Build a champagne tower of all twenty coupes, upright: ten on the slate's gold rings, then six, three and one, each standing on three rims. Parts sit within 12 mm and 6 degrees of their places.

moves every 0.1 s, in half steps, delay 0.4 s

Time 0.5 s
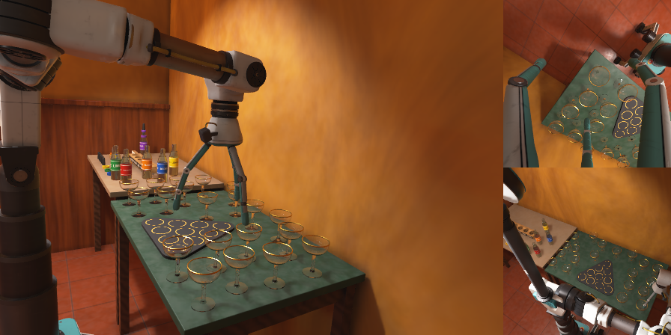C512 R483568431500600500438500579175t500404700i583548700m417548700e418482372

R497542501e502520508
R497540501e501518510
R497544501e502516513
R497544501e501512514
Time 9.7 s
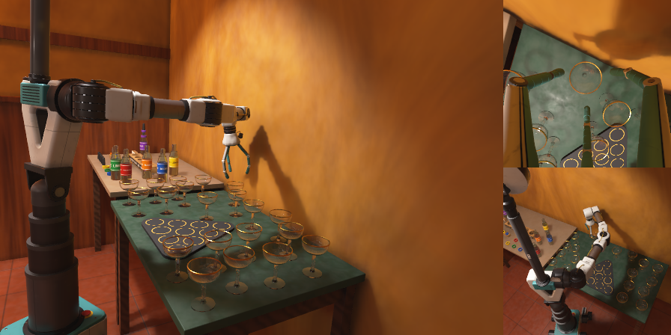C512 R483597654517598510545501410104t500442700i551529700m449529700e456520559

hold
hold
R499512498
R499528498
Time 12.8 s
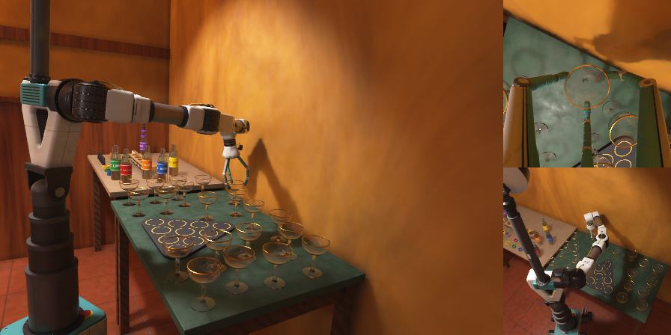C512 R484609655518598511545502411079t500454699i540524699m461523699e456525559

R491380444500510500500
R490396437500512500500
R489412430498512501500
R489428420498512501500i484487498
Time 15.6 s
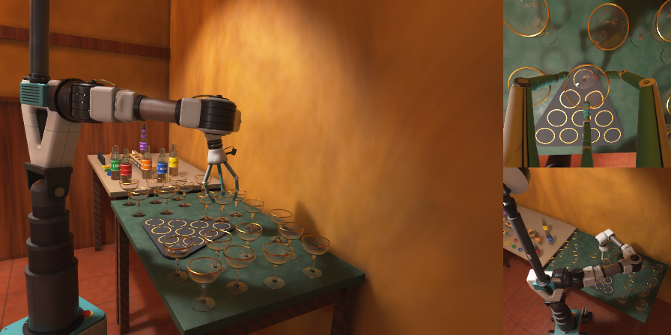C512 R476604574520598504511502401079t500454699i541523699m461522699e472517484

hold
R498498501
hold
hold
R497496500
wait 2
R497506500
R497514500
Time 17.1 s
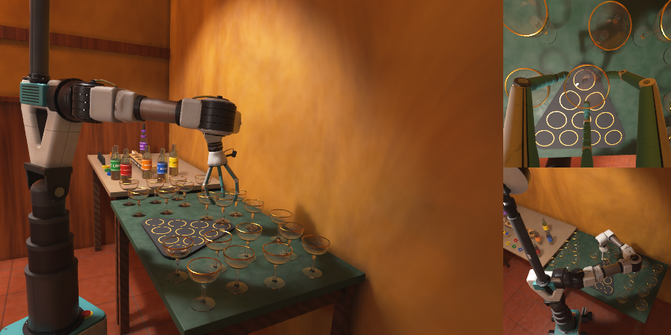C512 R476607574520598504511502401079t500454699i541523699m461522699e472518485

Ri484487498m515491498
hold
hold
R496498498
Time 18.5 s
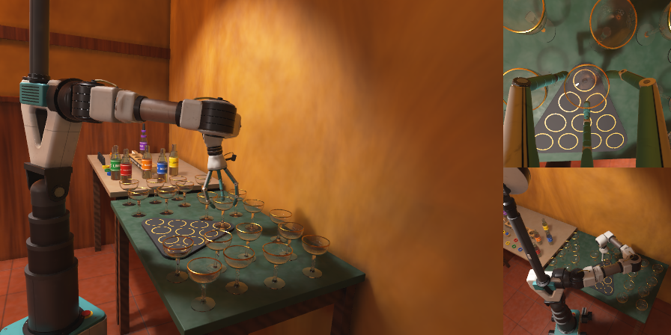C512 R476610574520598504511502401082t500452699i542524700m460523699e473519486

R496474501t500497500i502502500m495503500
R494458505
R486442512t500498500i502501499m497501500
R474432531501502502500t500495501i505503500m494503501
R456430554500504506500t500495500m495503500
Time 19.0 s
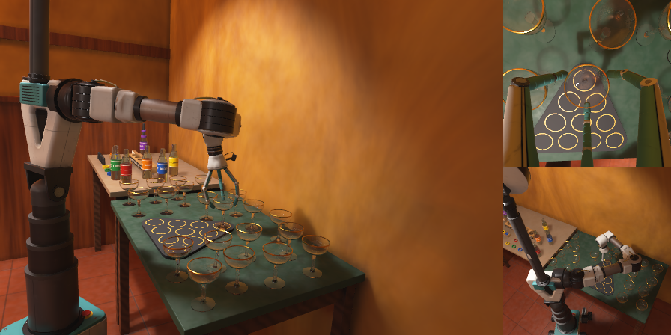C512 R476609574520598504511502401090t500448699i545526700m456525699e472519485

R441440575498510513500m497502500
R433452590497516521500t500499500e508490601
R430478593497522527500e506496601
R433500587497522527500
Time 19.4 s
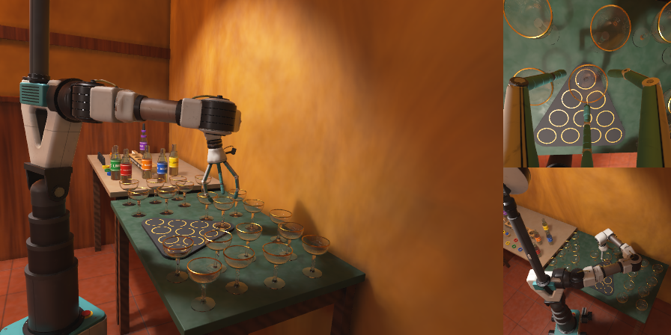C512 R474601577520598504510502401100t500444700i549528699m451528700e473517488

R445522571498520523500
R456532554499514517500
R472534532
R483528514
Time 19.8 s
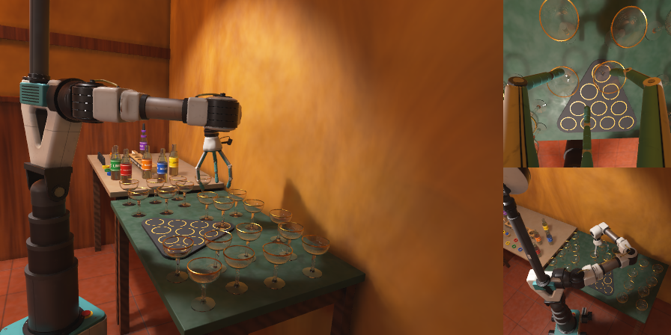C512 R463594590509600501501501400103t500442700i550529700m450529699e474516505

R493518504
hold
hold
hold
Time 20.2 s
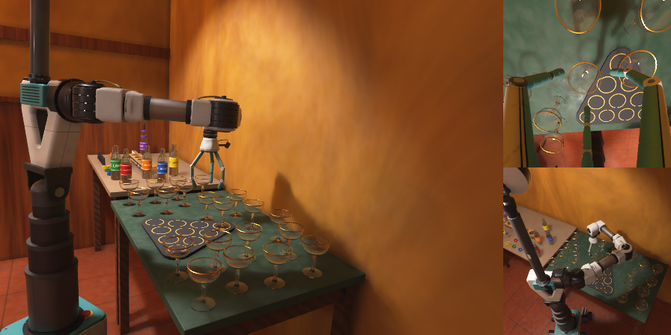C512 R457599599500600500494500400103t500442700i550529700m450529699e474519512

hold
R499508498
R499520498
R499538498
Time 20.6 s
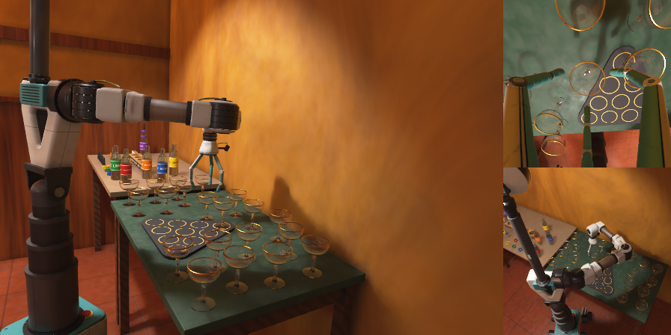C512 R456601599500600500493500400103t500442700i550529700m450529699e474519512

R497548500
R497544500
R497534500t500502500i498499500m503499500
R497520500t500508500i493496500m507496500
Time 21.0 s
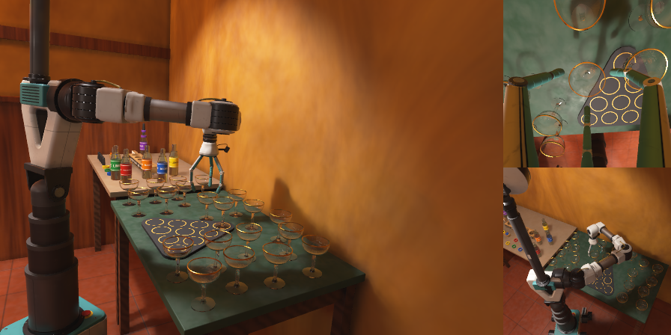C512 R456604599500600500493500400103t500442700i550529700m450529699e474520512

Rt500512500i490494500m510494500
Rt500512500i490494500m510494500
Rt500503500i496497500m505497500
Rt500506499i490494499m509495499
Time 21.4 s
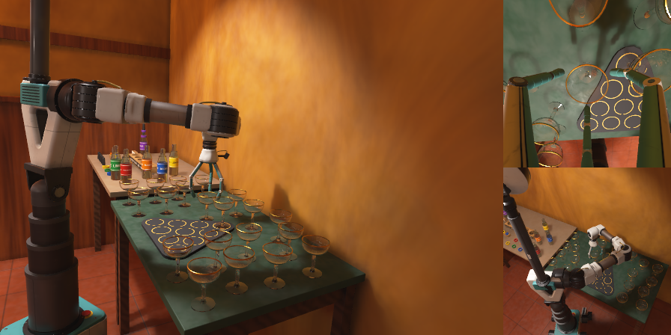C512 R456611599500600500494500400098t500444700i548528700m452528699e473523513

Rt500511498i484491498m515491498
R499498498t500513498i484491497
Rm515492498
Rt500511499i485490498
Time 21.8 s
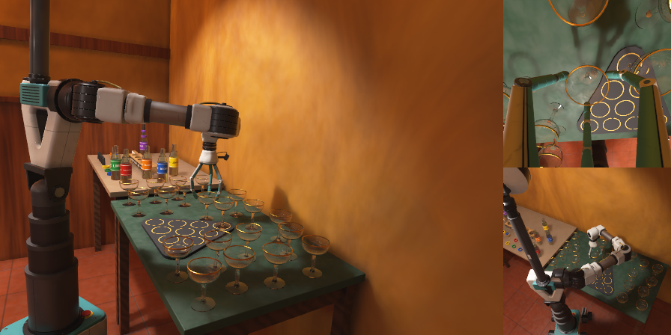C512 R456611599500600500494500400082t500453700i541524700m460523699e473523513

hold
R497492500
R497482500
R498464494
R495442485
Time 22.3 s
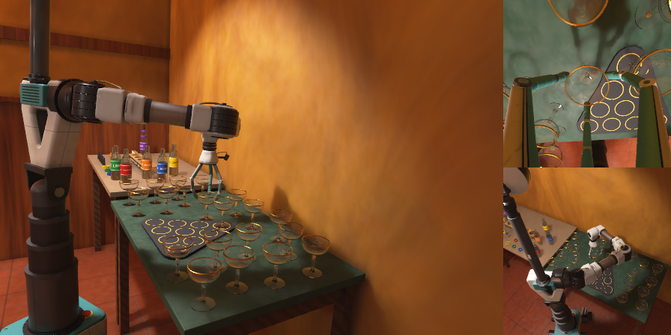C512 R456611599500600500494500400079t500454699i540524699m460523699e473523513

R493426464
R487414437
R485420412
R483436401
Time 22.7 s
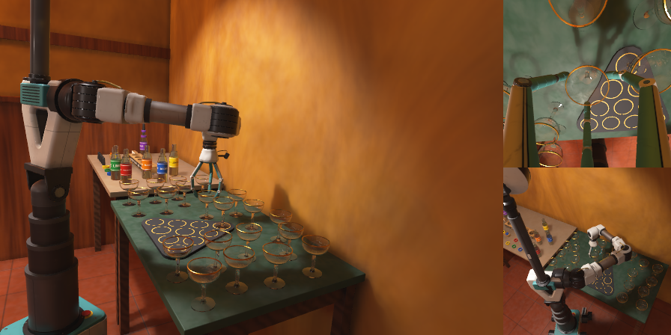C512 R456607598500600500493500400079t500454699i540524700m461523699e474522512

R484462402
R485492415
R488518434e493496434
R490540455e495502457
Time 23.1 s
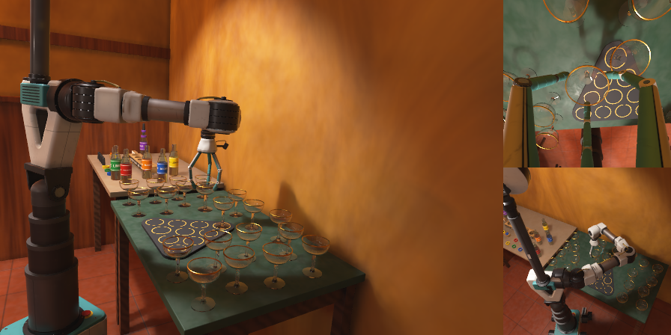C512 R455595587500600501494501400079t500454699i540524700m461523699e474518500

R492546475
R495542488
R496530495
hold
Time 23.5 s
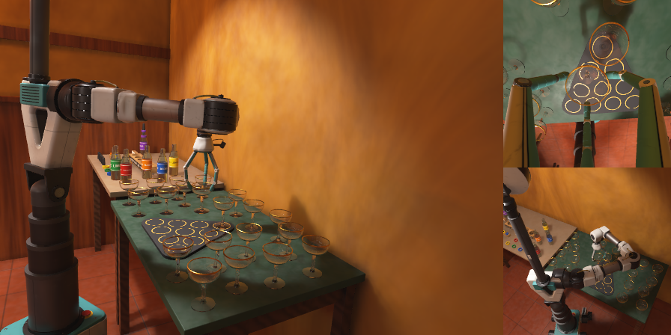C512 R453597575500600501493501400079t500454699i540524700m461523699e473517489

hold
hold
hold
R497506500
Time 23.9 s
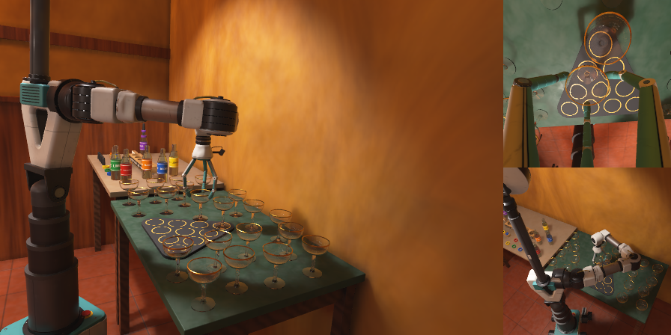C512 R453603574500600500493500400079t500454699i540524700m461523699e473518488

R496516501
R496522501
R497524500
R497520500
R497516500i486489498m515491498
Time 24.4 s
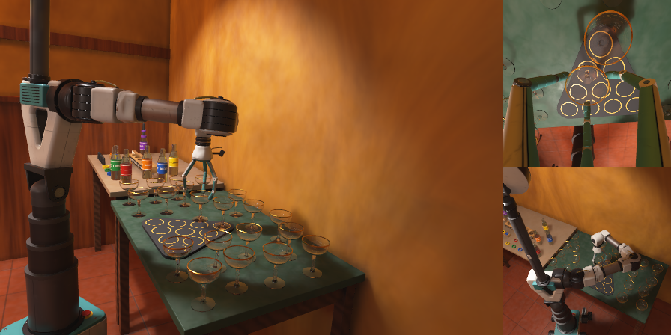C512 R453603574500600500493500400079t500454699i540524700m461523699e473519488

R497510500
hold
hold
Rt500508499i488493498m510493498
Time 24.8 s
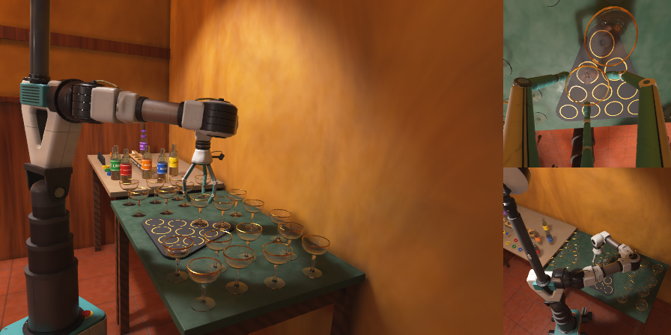C512 R453608574500600500494500400079t500454699i540524700m461523699e473520489

R499498498t500503500i496498500m504498500
Rt500499500i501500500m499500500
R497496500t500499500i501501500m499501500
R497496500t500498500i502501500m499501500
R497494500t500498500i502501500m498501500
R497486500t500495500i504502500m495503500
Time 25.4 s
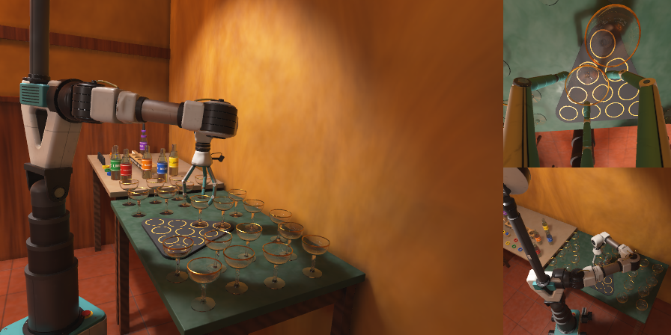C512 R453608574500600500494500400083t500452699i542524700m459523699e473520489

R497474500t500496500i503502500
R502454506
R509438513t500498500i502501500m498501500
R524430534t500494500i505503500m495503500
R541434557t500495500
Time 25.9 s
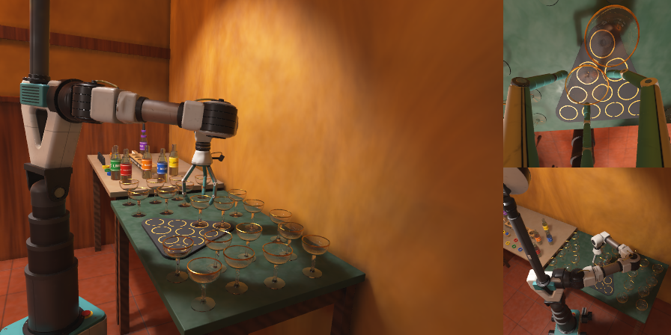C512 R453607574500600500493500400091t500447699i545526700m455526699e473520489

R560446578500496500500
R570460593500494500500
R578476602500494500500e502494588
R582488606502494499500e499494596
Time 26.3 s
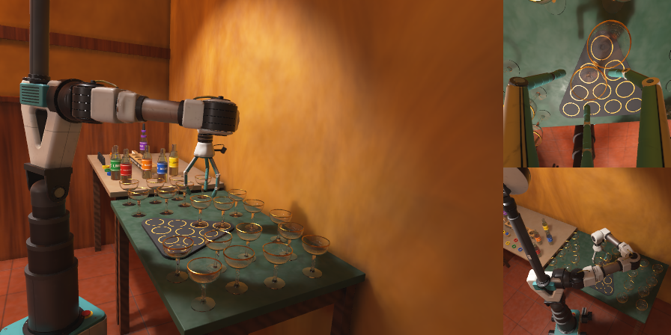C512 R456597578500600500493500400101t500442699i550528700m451528699e474518491

R584498610502492499500
R583506608502492499500
R579510603500492497500
R571516594500494497500
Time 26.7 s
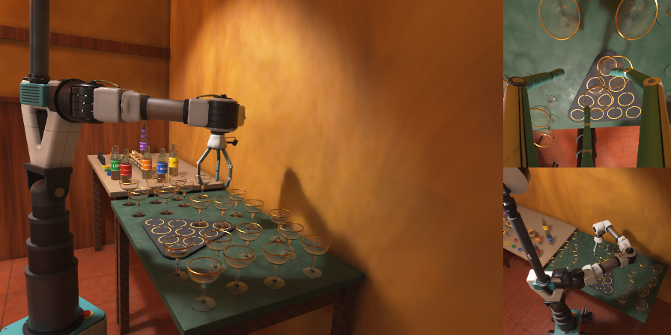C512 R468593594499600500497500400103t500442699i551529700m450529699e474516505

R557524575
R543534556503496497500
R526536533
R512530516
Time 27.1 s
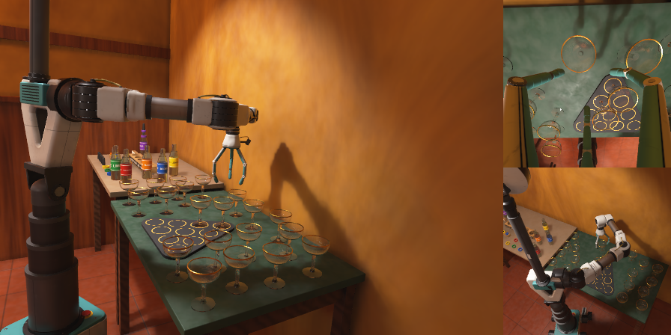C512 R482594610499600499501499400103t500442699i551529700m450529699e472517522

R504518505
hold
R497502500
hold
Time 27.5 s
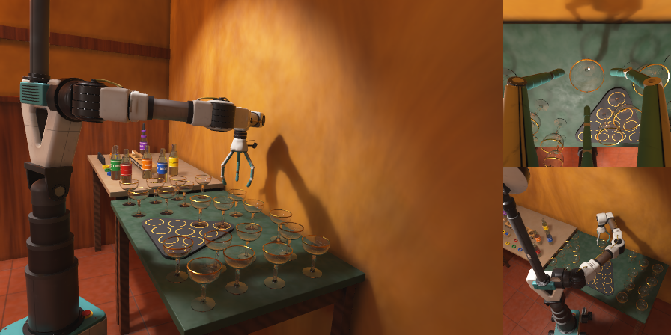C512 R488600618500600500502500400103t500442699i551529700m450529699e470520530

hold
hold
R496508498
R496520498
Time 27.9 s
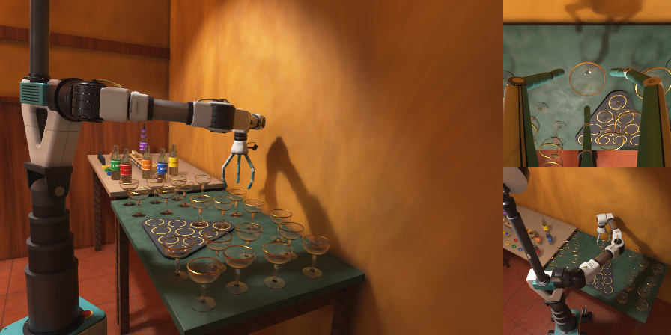C512 R488601618500600500503500400103t500442699i551529700m450529699e470520530

R497538497
R499548498
R497544500
R497532500t500503500i497499500m503498500
R496518498t500509500i493496500m507496500
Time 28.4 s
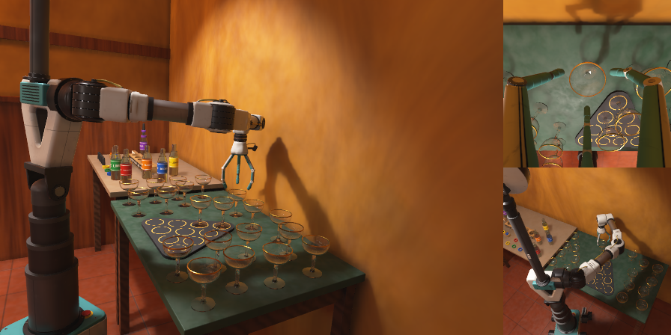C512 R488603618500600500503500400103t500442699i551529700m450529699e470522530

Rt500513500i489494500m511494500
R497502500t500511500i490494500m510494500
Rt500504500i494497500
Rt500507499i490494499m509495499
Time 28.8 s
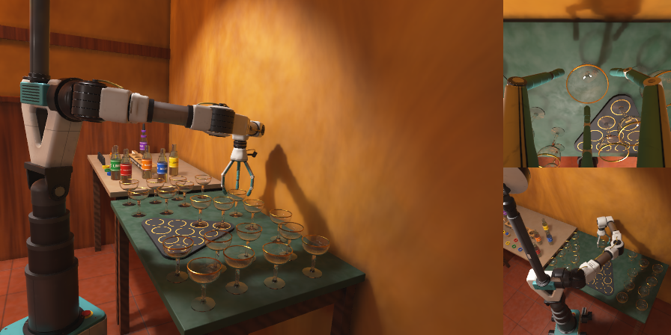C512 R488610618500600500503500400100t500444699i549528700m451528699e469525531

Rt500512499i484490498m515491498
hold
Rt500511499m514492498
hold
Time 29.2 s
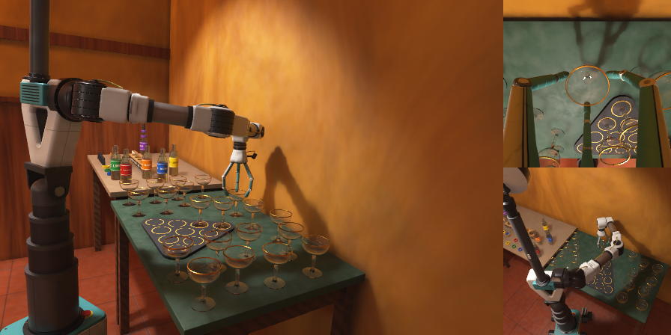C512 R488611618500600500503500400079t500454699i540524700m461523699e469525531

Ri486490498
R497498497
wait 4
R499486498
R497470497
R493442485
R485416471
R478392450
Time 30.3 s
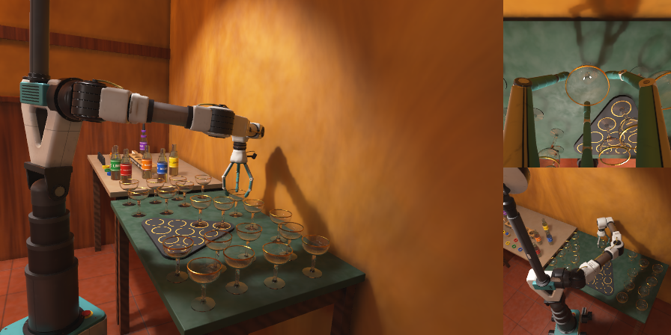C512 R488611618500600500503500400079t500454699i541523700m461523699e469525531

R475376434
R471370424e517446425
R469370421
R468380417
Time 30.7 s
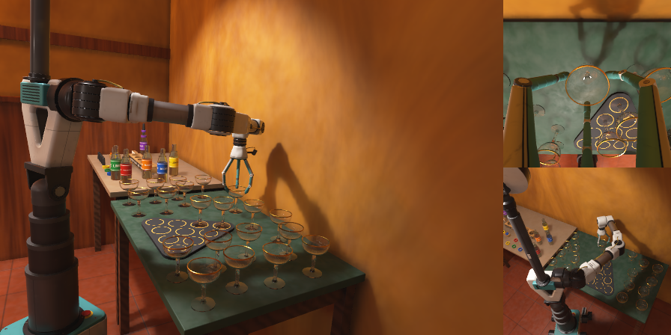C512 R487603615500600501503501400079t500454699i541523700m461523699e471520525

R465392411
R463406405
R462420401
R459438398
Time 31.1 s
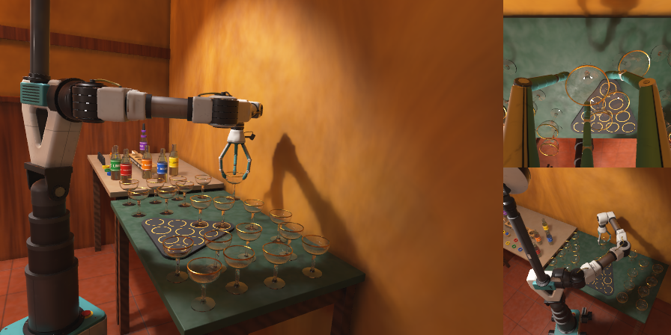C512 R483583604501600501503501400079t500454699i541523700m461523699e474512513

R459454395
R458472391
R457486386
R457504386
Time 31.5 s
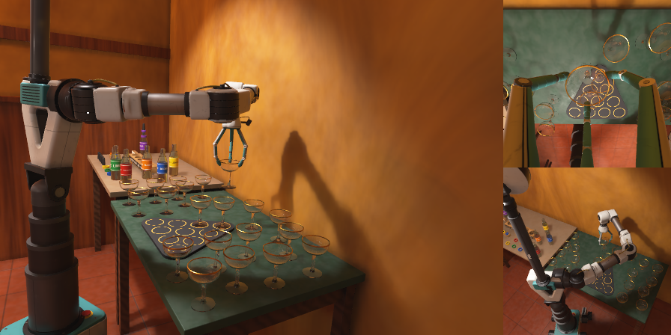C512 R478569589500600501502501400079t500454699i541523700m461523699e474509498

R458518394
R463536408
R469550424
R477570443
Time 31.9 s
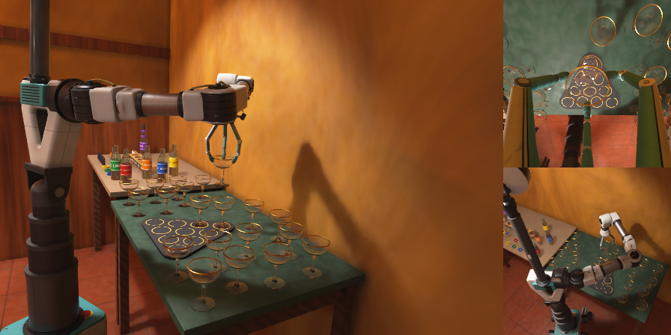C512 R472565572500600501502501400079t500454699i541523700m461523699e472510482

R483588462
R489608478
R494622490
R496620495
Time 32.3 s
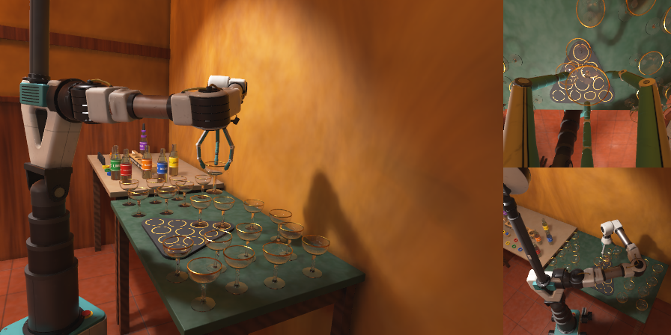C512 R466571557500600501502501400079t500454699i541523700m461523699e468513468

R497606497
R496580498
R496554498
hold
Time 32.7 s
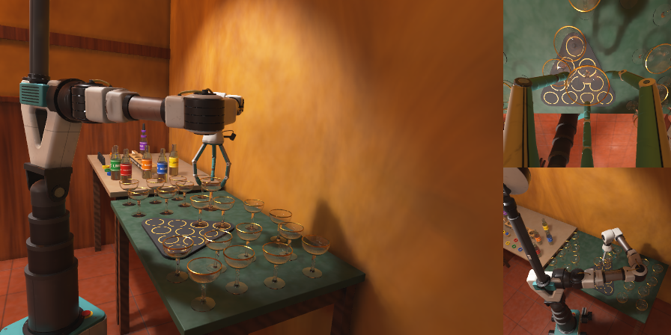C512 R465589554500600500502500400079t500454699i541523700m461523699e466516465

R497510500
hold
hold
hold
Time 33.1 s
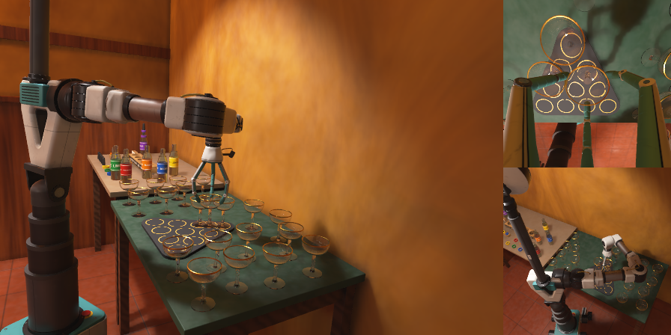C512 R465602553500600500503500400079t500454699i541523700m461523699e466517465

R496506501
R497516503
R497524503
R498524501
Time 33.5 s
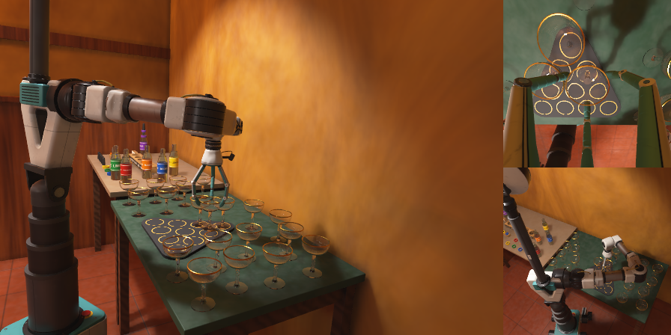C512 R465603553500600500503500400079t500454699i541523700m461523699e466517465

R497520500
R497516500
hold
hold
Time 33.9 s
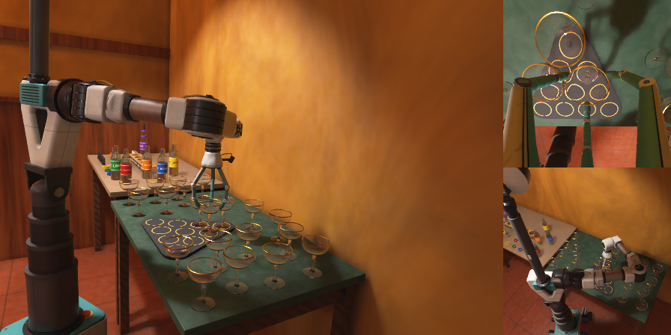C512 R465606554500600500503500400079t500454699i541523700m461523699e467518466

hold
Rt500508499i489492498m510494498
Rt500503500i496497500m503498500
R497496500t500499500i501500500m499500500
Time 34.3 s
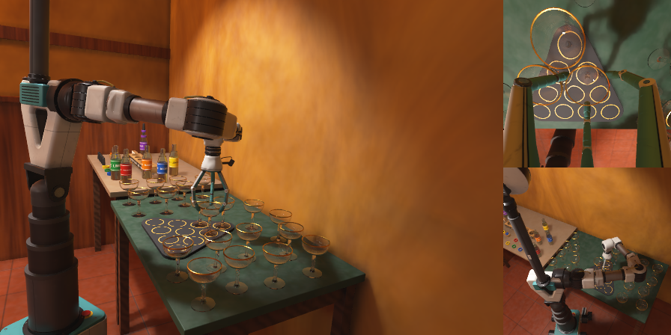C512 R465608554500600500503500400081t500454699i542524700m460523699e467518467

Rt500499500i501501500m499501500
Rt500498500i502501500m498501500
R497494500t500498500i502501500m498501500
R497482500t500495500i504502500m495503500
R497468500i503502500
R495448510
R491434526t500498500i501501500m498501500e510486518
R486428560t500494500i505503500m495503500
R479434592499502498500
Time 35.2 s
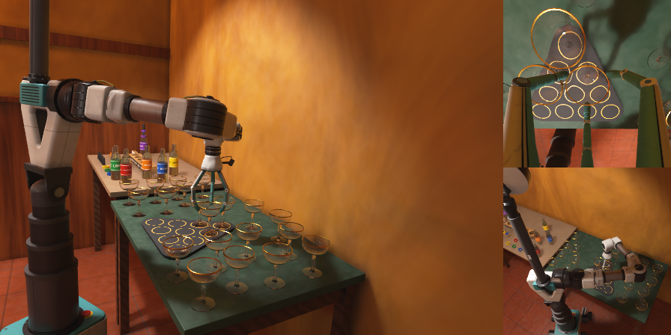C512 R465607554500600501503501400089t500449699i545526700m456526699e467518466

R473450619
R470464637500502500500
R467478645502502499500
R467486651504504499500
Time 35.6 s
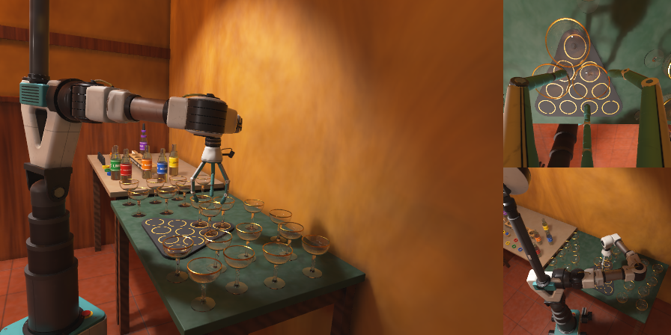C512 R464598559500600501503501400099t500444699i548528700m452528699e469516473

R465494649
R465496652504504499500e497498643
R465498649504504499500e488498642
R465498652504504499500e480498639
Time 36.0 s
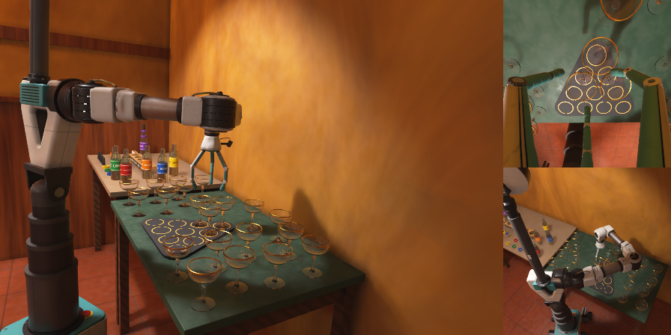C512 R460592580500600500501500400103t500442699i550529700m450529699e474515496

R465500649504504499500
R467500651504504499500
R465500649504504499500
R465500649506504498500
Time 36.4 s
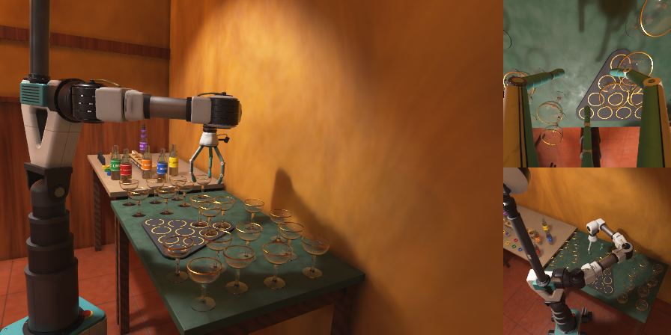C512 R455592605500600502499502400103t500442699i550529700m450529699e473515520

R465500649
R467500651505504496500
R467500651
R465502649504504499500
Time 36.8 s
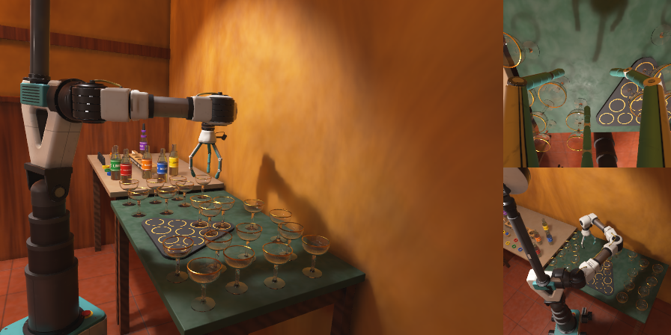C512 R450593629500600503497503400103t500442699i550529700m450529699e466515542

R466506641504504499500
R470510627
R475520606
R480530581
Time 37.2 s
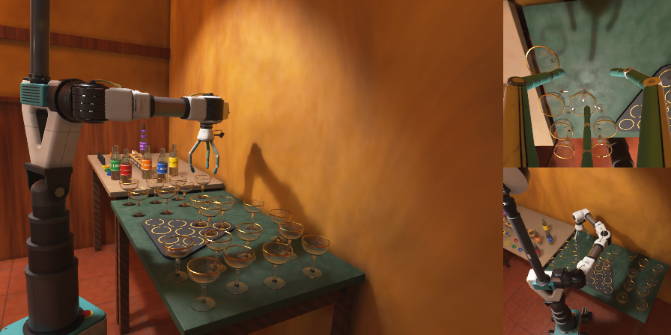C512 R446593653502600504495504400103t500442699i550529700m450529699e452517564

R488536550503500497500
R493532525
R497520508
hold
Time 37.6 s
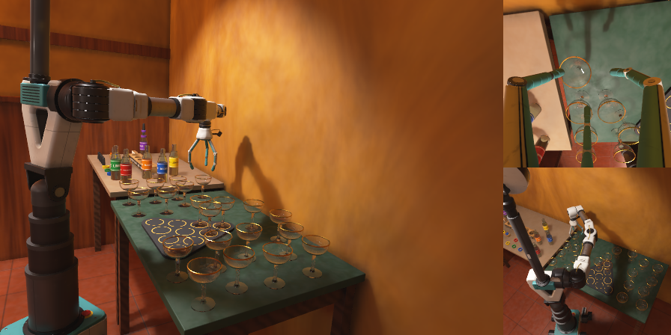C512 R441595673501600505493505400103t500442699i550529700m450529699e434519581

hold
R497500497
R497498497
hold
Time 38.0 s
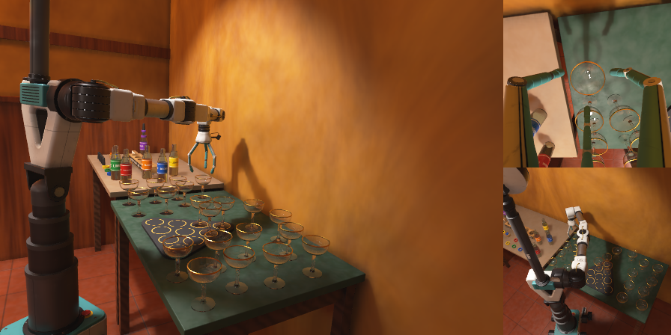C512 R440600678502600506494506400103t500442699i550529700m450529699e429521585

R497498497
R497508497
R497522497
R497542497
R496554498
R496550498
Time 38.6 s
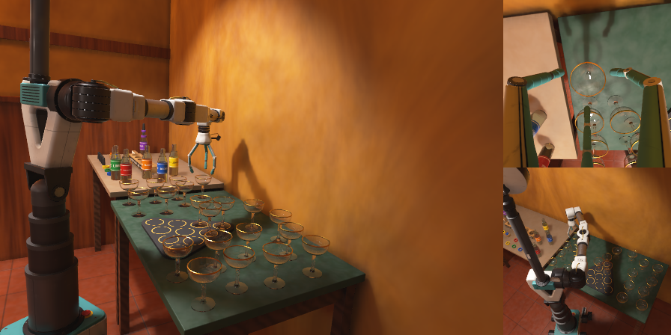C512 R441601678502600506494506400103t500442699i550529700m450529699e429522585

R497538497t500503500i498499500m503498500
R497520497t500509500i493496500m507495500
Rt500513500i490494500m511494500
Rt500511500i490494500m510494500
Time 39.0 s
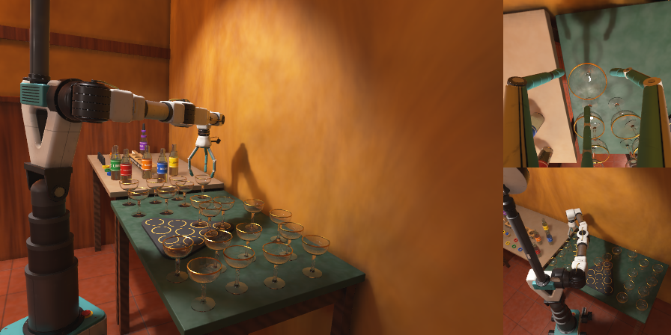C512 R440607678502600506494506400103t500442699i550529700m450529699e427526585

R497500497t500503500i496498500m504498500
Rt500505499i492495499m507496499
Rt500510499i486492498m513492498
Rt500511499i486491498m514492498
